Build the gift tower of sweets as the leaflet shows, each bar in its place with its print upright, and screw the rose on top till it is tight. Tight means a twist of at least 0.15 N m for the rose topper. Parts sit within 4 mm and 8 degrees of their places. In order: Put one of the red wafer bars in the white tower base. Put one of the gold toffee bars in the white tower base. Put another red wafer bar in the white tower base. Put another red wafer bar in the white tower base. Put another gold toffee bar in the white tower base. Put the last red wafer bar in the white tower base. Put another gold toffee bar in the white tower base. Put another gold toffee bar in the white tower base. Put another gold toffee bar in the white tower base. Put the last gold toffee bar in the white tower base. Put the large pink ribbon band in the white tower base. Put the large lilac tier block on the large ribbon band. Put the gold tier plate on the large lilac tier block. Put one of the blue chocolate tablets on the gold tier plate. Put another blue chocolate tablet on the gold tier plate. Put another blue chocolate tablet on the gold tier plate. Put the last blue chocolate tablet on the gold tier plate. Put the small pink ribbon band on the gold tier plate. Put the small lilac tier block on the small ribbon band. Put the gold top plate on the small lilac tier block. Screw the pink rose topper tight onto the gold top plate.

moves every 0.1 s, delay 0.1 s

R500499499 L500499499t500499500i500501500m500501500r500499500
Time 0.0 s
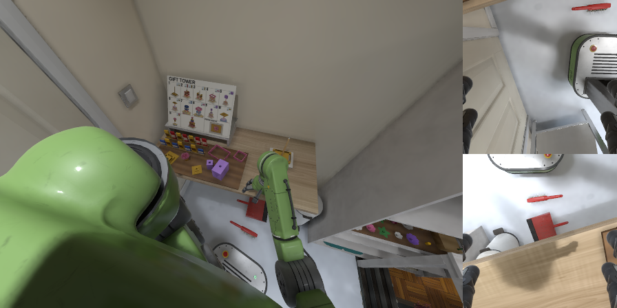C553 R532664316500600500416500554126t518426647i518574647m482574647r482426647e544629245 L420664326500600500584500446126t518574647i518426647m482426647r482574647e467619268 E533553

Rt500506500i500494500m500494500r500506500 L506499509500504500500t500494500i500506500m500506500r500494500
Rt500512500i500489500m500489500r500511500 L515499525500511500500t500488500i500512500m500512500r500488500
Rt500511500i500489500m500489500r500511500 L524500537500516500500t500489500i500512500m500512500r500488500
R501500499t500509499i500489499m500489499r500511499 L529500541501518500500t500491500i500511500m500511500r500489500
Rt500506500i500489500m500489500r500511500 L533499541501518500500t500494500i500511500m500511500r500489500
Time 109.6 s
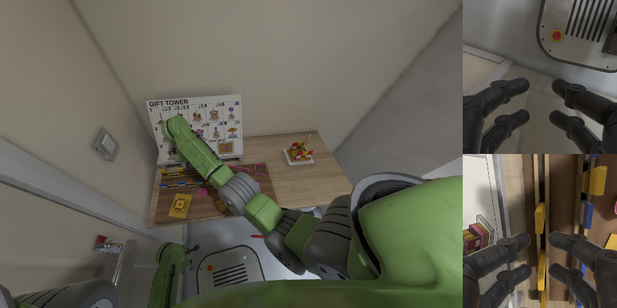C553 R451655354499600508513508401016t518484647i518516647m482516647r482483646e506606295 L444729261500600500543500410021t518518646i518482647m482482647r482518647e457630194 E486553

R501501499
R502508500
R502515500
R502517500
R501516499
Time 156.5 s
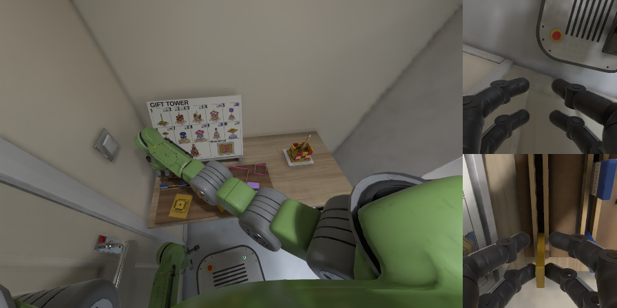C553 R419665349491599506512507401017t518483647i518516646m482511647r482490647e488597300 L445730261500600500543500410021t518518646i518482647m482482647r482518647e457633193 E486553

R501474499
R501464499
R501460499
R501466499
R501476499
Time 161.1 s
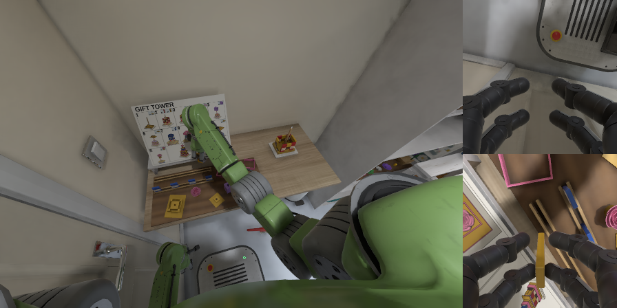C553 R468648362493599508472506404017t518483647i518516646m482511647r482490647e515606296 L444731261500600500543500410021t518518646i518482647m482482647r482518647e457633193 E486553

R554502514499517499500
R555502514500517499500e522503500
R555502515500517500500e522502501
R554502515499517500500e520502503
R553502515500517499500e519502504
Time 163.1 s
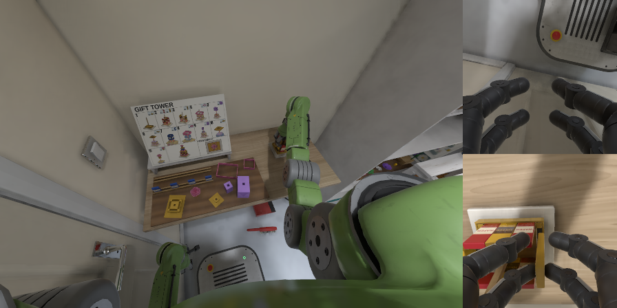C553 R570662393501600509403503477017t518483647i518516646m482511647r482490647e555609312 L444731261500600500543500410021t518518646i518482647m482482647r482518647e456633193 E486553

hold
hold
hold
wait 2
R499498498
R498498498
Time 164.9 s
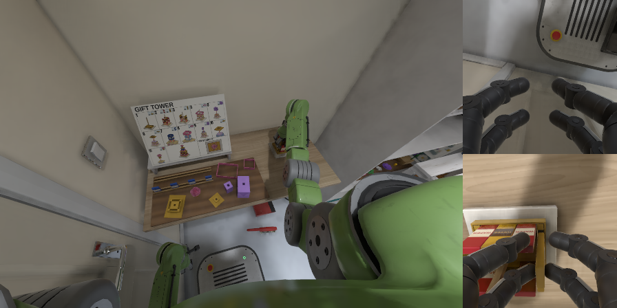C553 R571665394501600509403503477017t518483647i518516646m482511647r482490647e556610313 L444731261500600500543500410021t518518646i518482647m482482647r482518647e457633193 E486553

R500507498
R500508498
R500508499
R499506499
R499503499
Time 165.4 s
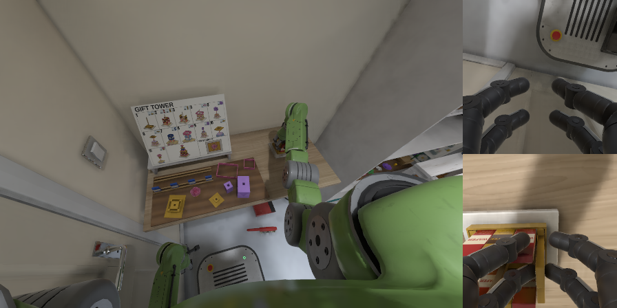C553 R571669394501600509403503477017t518483647i518516646m482511647r482490647e556612313 L444731261500600500543500410021t518518646i518482647m482482647r482518647e457633193 E486553

hold
hold
Rt500499500i500501500m500508500r500492500
Rm500508499r500492499
Rr500493499
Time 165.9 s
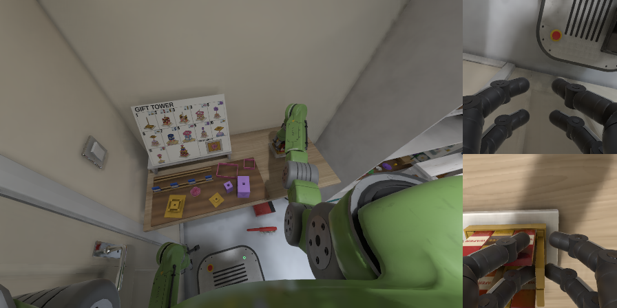C553 R571670394501600509403503477018t518483647i518517646m482513647r482488647e556612313 L444731261500600500543500410021t518518646i518482647m482482647r482518647e457633193 E486553

Rm500506500r500494500
Rm500502500r500498500
hold
Rm500499500
hold
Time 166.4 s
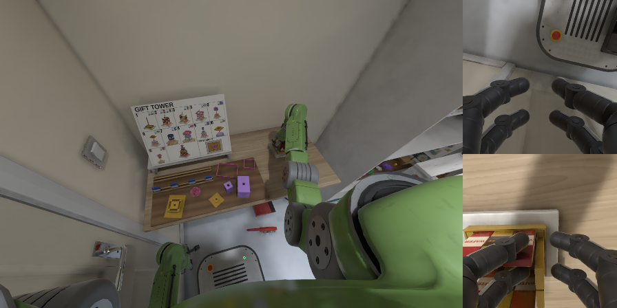C553 R571670394501600509403503477019t518482647i518517646m482519646r482481646e556612313 L444731261500600500543500410021t518518646i518482647m482482647r482518647e457633193 E486553

hold
hold
R500485499t500494500i500507500m500506500r500495500
R497471497500498500500t500488500i500512500m500511500r500489500
R484469488500492500500t500483500i500517500m500516500r500484500
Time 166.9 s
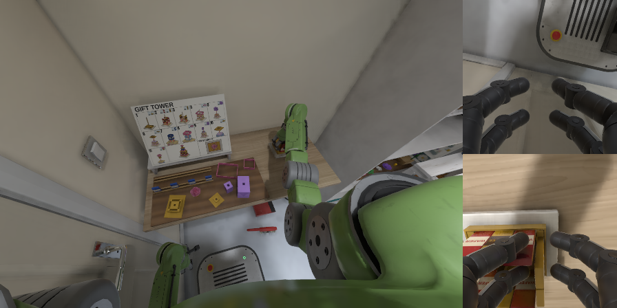C553 R571668394501600509403503477021t518481647i518518646m482519646r482481646e556611312 L444731261500600500543500410021t518518646i518482647m482482647r482518647e457633193 E486553

R469474479501486501500t500482500i500518500m500518500r500482500e487497481 Le500501500
R458481473501479502500t500482500i500519500m500519500r500481500
R451489471501474502500t500482500i500519500m500519500r500481500
R448497472501470502500t500483500i500519500m500518500r500482500
R447502473501468503500i500513500
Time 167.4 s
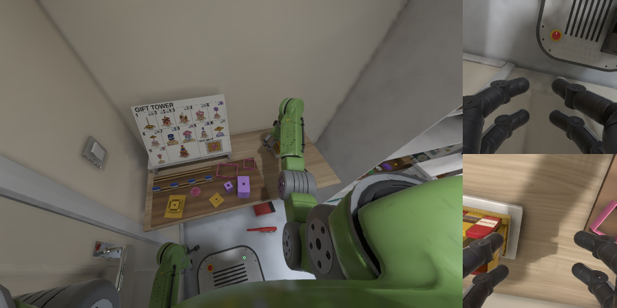C553 R551656382495599511417503445080t518451647i518547647m482547647r482453647e548612299 L444731261500600500543500410021t518518646i518482647m482482647r482518647e457633193 E486553

R447506474501467504500i500507500m500507500r500493500
R447509475501468504500
R447511476500469504500
R448513477500470504500
R449514479500474503500
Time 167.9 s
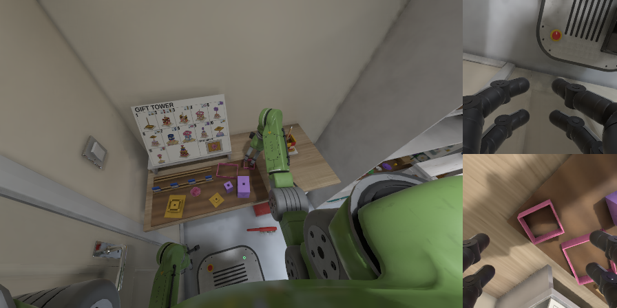C553 R523660369484598507462501408097t518443647i518557647m482557647r482443647e541616290 L444731261500600500543500410021t518518646i518482647m482482647r482518647e457633193 E486553

R452514482500479503500
R462513487500486502500
R473512491500493501500
R485512495499497501500
R495512498500499501500
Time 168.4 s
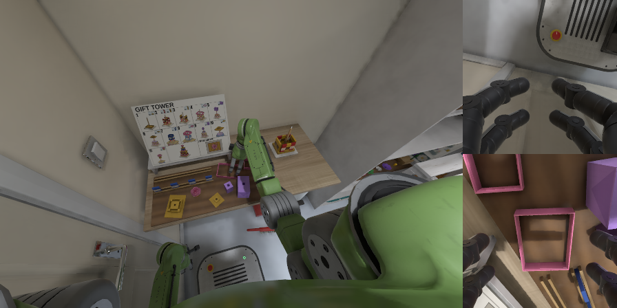C553 R503667362480598502489500401098t518443647i518557647m482557647r482443647e537619288 L444731261500600500543500410021t518518646i518482647m482482647r482518647e457633193 E486553

R500507499
hold
hold
hold
hold
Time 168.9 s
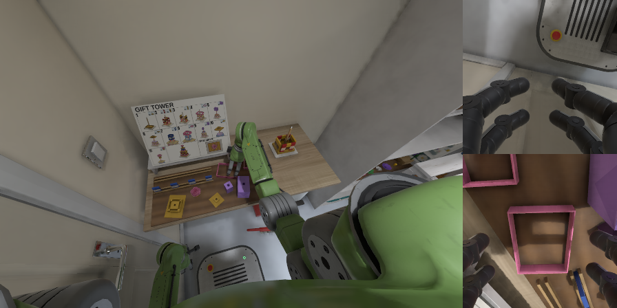C553 R502670362480598502490500401098t518443647i518557647m482557647r482443647e536620287 L444731261500600500543500410021t518518646i518482647m482482647r482518647e457633193 E486553

hold
R501500500
hold
R501500499
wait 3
R502508498
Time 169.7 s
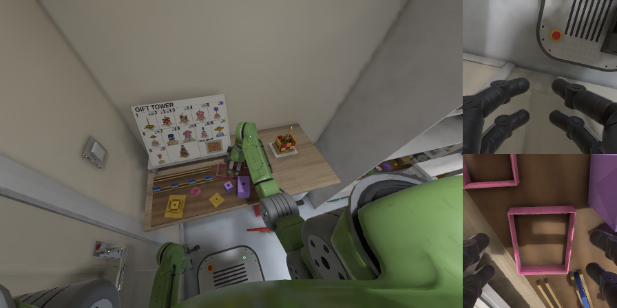C553 R502670362480598502489500401098t518443647i518557647m482557647r482443647e536620287 L444731261500600500543500410021t518518646i518482647m482482647r482518647e457633193 E486553

R503517496
R503521497
R501521498
R500517499
R500514499
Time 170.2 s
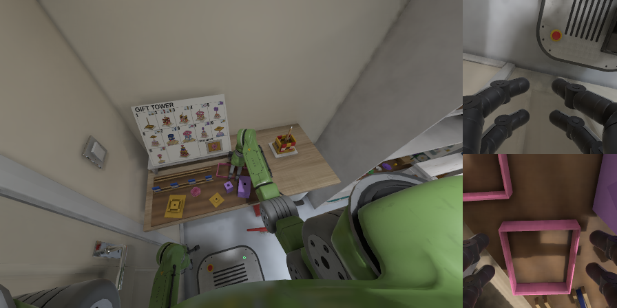C553 R503680361480598502490500401098t518443647i518557647m482557647r482443647e537624286 L444731261500600500543500410021t518518646i518482647m482482647r482518647e457633193 E486553

R500510499
R501507499
R501503499
hold
hold
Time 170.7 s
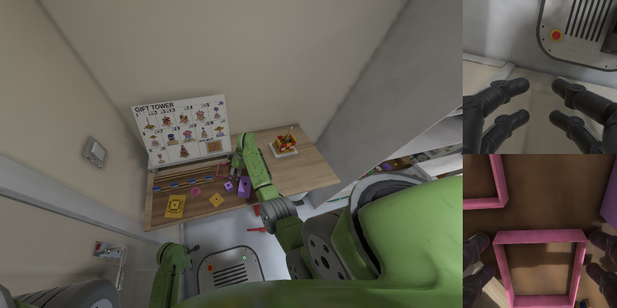C553 R503684361480598502489500401098t518443647i518557647m482557647r482443647e537625286 L444731261500600500543500410021t518518646i518482647m482482647r482518647e457633193 E486553

Rt500507500i500495500m500496500r500505500
hold
Ri500495500m500496500
Rt500501500i500495500m500496500r500505500
Ri500495500m500495500r500505500
Rt500501500i500495500r500505500
Rt500502500i500495500m500495500r500505500
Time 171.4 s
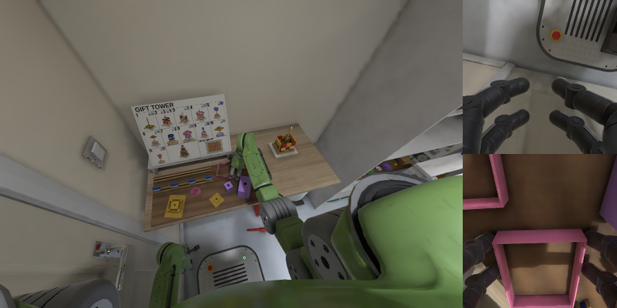C553 R503684361480598502489500401084t518449647i518549647m482550647r482450647e537625286 L444731261500600500543500410021t518518646i518482647m482482647r482518647e457633193 E486553

Rt500503500i500501500m500500499r500499500
Rt500499500i500498500m500499500r500502500
Rt500505500i500490500m500490500r500510500
Rt500511500i500480499m500481500r500519499
Rt500515499i500477498m500477498r500524498
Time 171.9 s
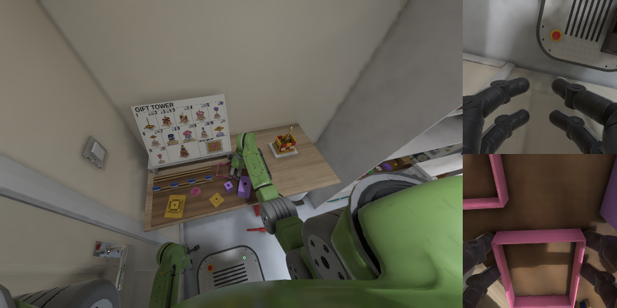C553 R503684361480598502489500401080t518451647i518547647m482547647r482451647e537625286 L444731261500600500543500410021t518518646i518482647m482482647r482518647e457633193 E486553

R500498499t500515499m500479498
R500495499
R500491499
R500487499e500492501 Le500501500
R500482499
R500478500
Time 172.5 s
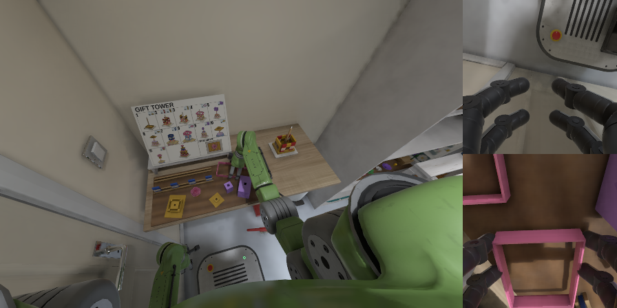C553 R503679361480598502489500401079t518451647i518547647m482547647r482452647e537623286 L444731261500600500543500410021t518518646i518482647m482482647r482518647e457633193 E486553

R500481499
R500487499
R500494499
hold
hold
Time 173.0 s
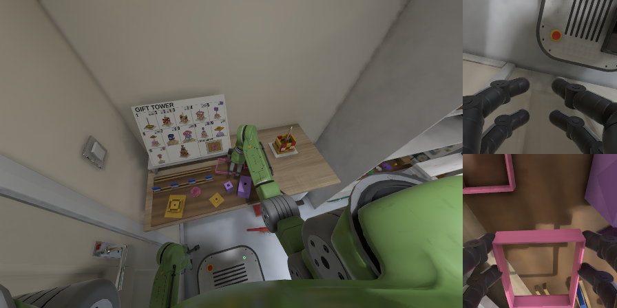C553 R503673361480598502490500401079t518451647i518547647m482547647r482452647e537621286 L444731261500600500543500410021t518518646i518482647m482482647r482518647e457633193 E486553

R501488492500503500500
R502476485500506500500
R504473484500512500500
R507474489500517500500
R510476496499519500500
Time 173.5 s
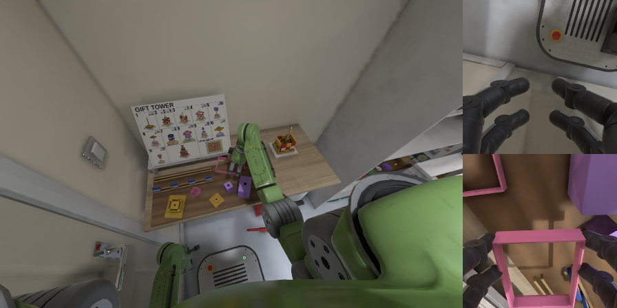C553 R504664356480598505476500403079t518451647i518547647m482547647r482452647e538619280 L444731261500600500543500410021t518518646i518482647m482482647r482518647e457633193 E486553

R513478503499519500500
R515482508499519500500
R515484511500520500500
R516486512500520500500
R516487511500519500500
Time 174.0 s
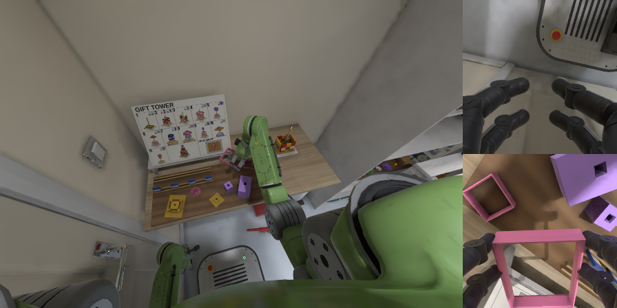C553 R512653360483598512443500418079t518451647i518547647m482547647r482452647e539617282 L444731261500600500543500410021t518518646i518482647m482482647r482518647e457633193 E486553

R515488511499519500500
R515489513500519499500
R515491513500519499500
R516491513500519500500
R516490512500519500500
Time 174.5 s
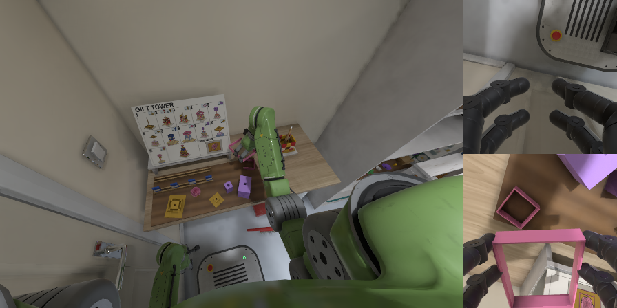C553 R520648367488598516418500443079t518451647i518547647m482547647r482452647e540616287 L444731261500600500543500410021t518518646i518482647m482482647r482518647e457633193 E486553

R515491512500519500500
R515492512501520499500
R515492512501520499500
R516492512500519500500
R516492512500519500500
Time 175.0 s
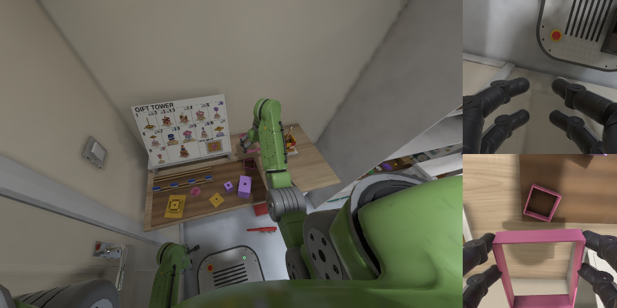C553 R529643374495598520403500477079t518451647i518547647m482547647r482452647e541614293 L444731261500600500543500410021t518518646i518482647m482482647r482518647e457633193 E486553

R516492512500519500500
R516492512500519500500
R516492512501519500500
R516492511501519499500
R516493511500519499500
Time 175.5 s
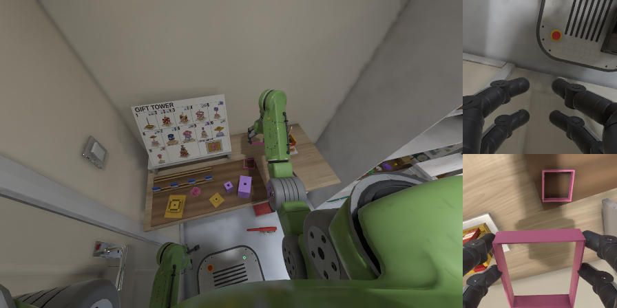C553 R537640381502598520401499513079t518451647i518547647m482547647r482452647e542611300 L444731261500600500543500410021t518518646i518482647m482482647r482518647e457633193 E486553

R516493511500520500500
R517493512501520500500
R517493511501519500500
R517492511500519500500e504488513 Le500501500
R518492511500519500500
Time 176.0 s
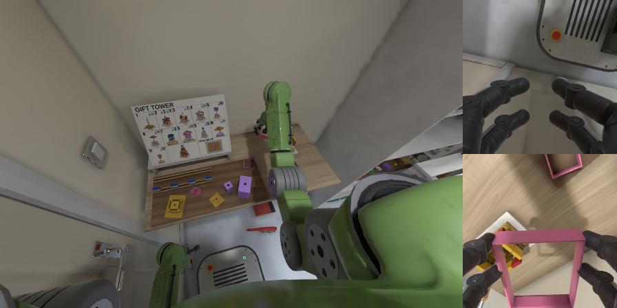C553 R547636388509598518412500548079t518451647i518547647m482547647r482452647e544606308 L444731261500600500543500410021t518518646i518482647m482482647r482518647e457634193 E486553

R519493511501519500500
R519493511501519500500
R519493512500519499500
R520493512500519499500
R521494512501520500500
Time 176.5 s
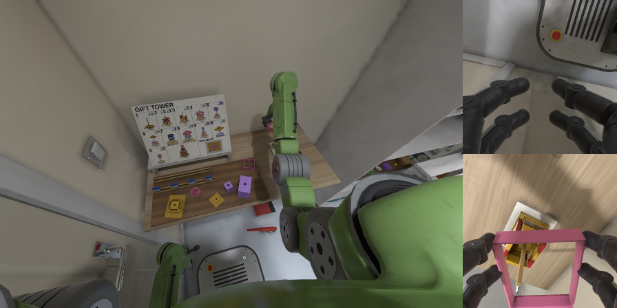C553 R557633395515598513435500576079t518451647i518547647m482547647r482452647e547601317 L444731261500600500543500410021t518518646i518482647m482482647r482518647e457634193 E486553

R522495512501520500500
R523496511501519500500
R523498511501518500500
R520508509501517500500
R515521507501515500500
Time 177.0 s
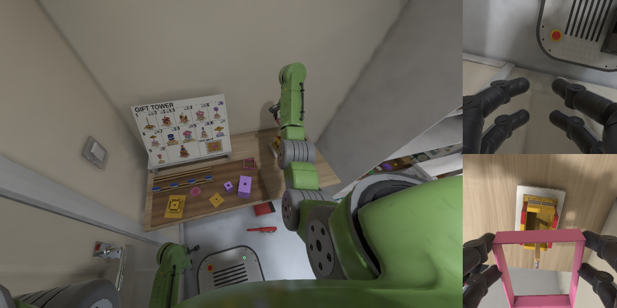C553 R568631401518598507463500593079t518451647i518547647m482547647r482452647e551596324 L444731261500600500543500410021t518518646i518482647m482482647r482518647e457634193 E486553

R508538503501508499500
R502548500501502499500
R499546498
R498537498
R498529498
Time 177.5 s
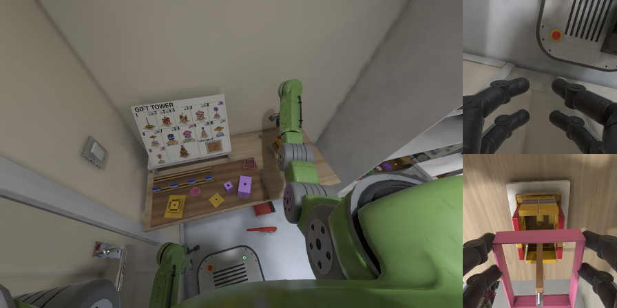C553 R573653403520598505477500597079t518451647i518547647m482547647r482452647e552606324 L444731261500600500543500410021t518518646i518482647m482482647r482518647e457633193 E486553

R499521498
R499511499
hold
hold
hold
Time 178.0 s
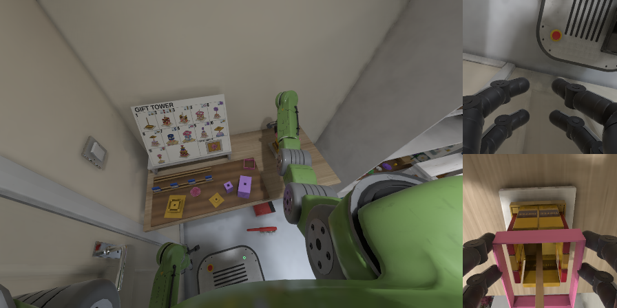C553 R572661403520598505477499597079t518451647i518547647m482547647r482452647e552608323 L444731261500600500543500410021t518518646i518482647m482482647r482518647e457633193 E486553

R499499498500500501500
hold
R500502498
R500505499
R500507499
R499506499
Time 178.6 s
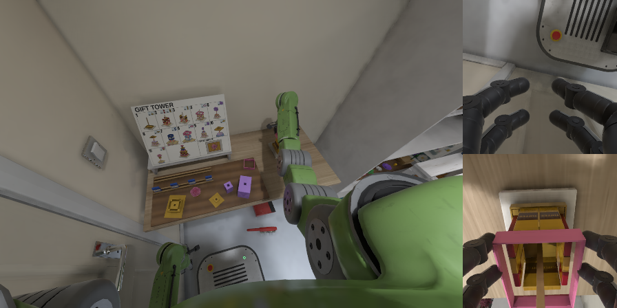C553 R572662403519598505477499597079t518451647i518547647m482547647r482452647e552609323 L444731261500600500543500410021t518518646i518482647m482482647r482518647e457634193 E486553

R499504498
R499501499500500500500
R500500499
hold
hold
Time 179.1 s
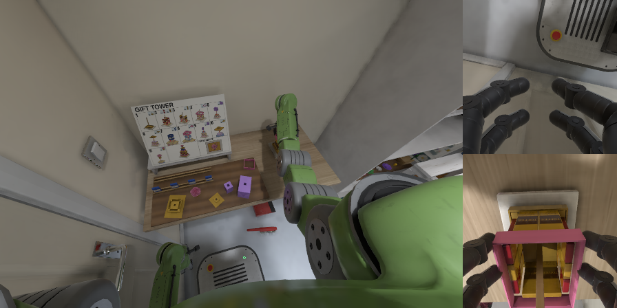C553 R572664403519598505477500597079t518451647i518547647m482547647r482452647e552609323 L444731261500600500543500410021t518518646i518482647m482482647r482518647e457633193 E486553

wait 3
R499498498
hold
hold
R499499499
hold
R499500499
R500504499
R500510499
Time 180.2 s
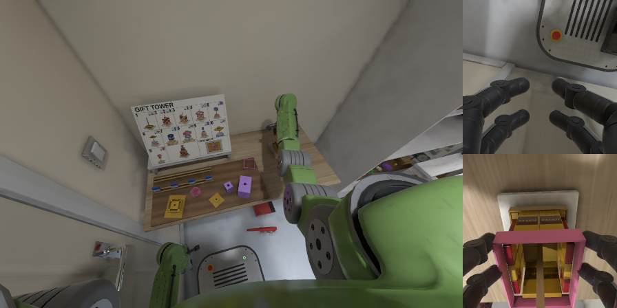C553 R572665403519598505477500597079t518451647i518547647m482547647r482452647e552610323 L444731261500600500543500410021t518518646i518482647m482482647r482518647e457634193 E486553

R500518499
R500522499
R499521498
R499517498
R500512499
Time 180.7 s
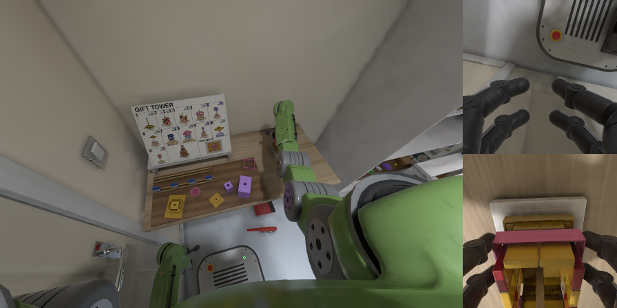C553 R572675402519598504477500597079t518451647i518547647m482547647r482452647e552611323 L444731261500600500543500410021t518518646i518482647m482482647r482518647e457633193 E486553

R500508499
R500503499
hold
hold
Rt500511500i500484499m500484499r500518499
Rt500504500i500495500m500495500r500506500
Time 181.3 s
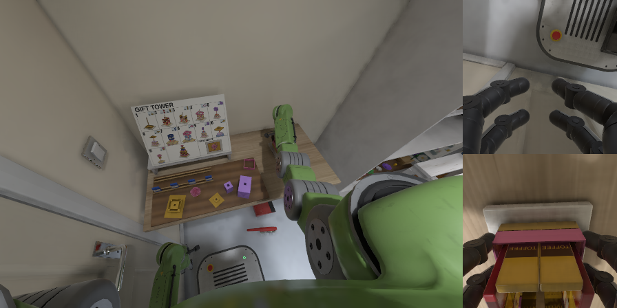C553 R572678403519598505477500597082t518450647i518548647m482549647r482450647e552612323 L444731261500600500543500410021t518518646i518482647m482482647r482518647e457633193 E486553

Rt500499500i500501500m500501500r500499500
Rt500499500i500501500m500501500r500499500
Rt500498500i500501500m500501500r500498500
Rt500498500i500502500m500502500r500498500
Rt500495500i500506500m500506500r500494500
Ri500507500m500506500
Ri500505500r500497500
Rr500499500
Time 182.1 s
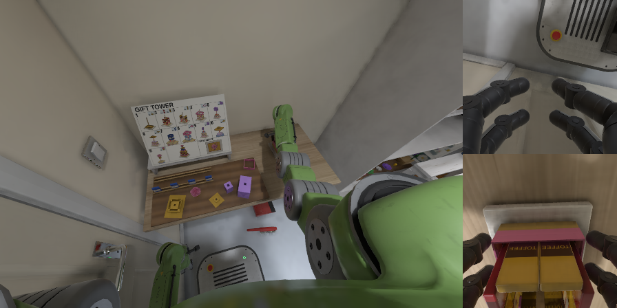C553 R572678403519598505477500597093t518445647i518554647m482554647r482445647e552612323 L444731261500600500543500410021t518518646i518482647m482482647r482518647e457634193 E486553

hold
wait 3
R499497499
R499484499
R499469498
R495460494
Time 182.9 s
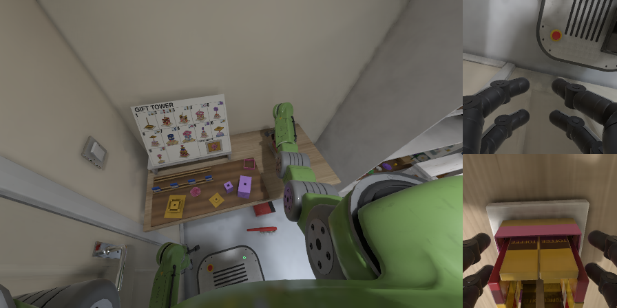C553 R572674403519598505477499597095t518444647i518555647m482555647r482445647e552612323 L444731261500600500543500410021t518518646i518482647m482482647r482518647e457633193 E486553

R488459486
R476469472499495500500
R465481460498488501500
R460489454498479503500e486517460 Le500501501
R460491452497472504500
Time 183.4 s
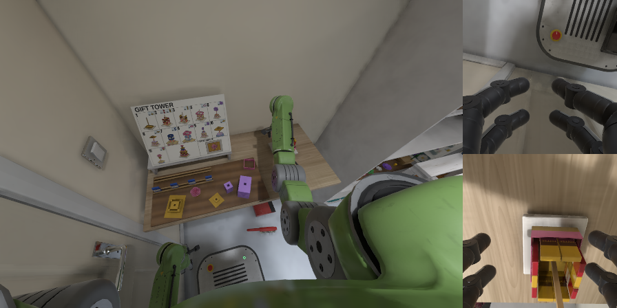C553 R558658387516598509460499592095t518444647i518555647m482555647r482445647e547619308 L444731261500600500543500410021t518518646i518482647m482482647r482518647e457634193 E486553

R460493451496467504500
R461495452495464504500
R461496453494462504500
R461496452493462503500
R461496452493463503500
